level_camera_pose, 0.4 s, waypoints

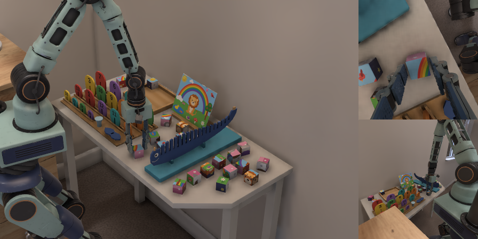R -136 1263 1733, -1 100 0, -91 0 -41, 44. Base. Camera 1312, 1 55 83, 100 -1 0
R466816683499600500409500459044 B500500500

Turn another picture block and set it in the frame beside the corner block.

R466816683499600500409500459025
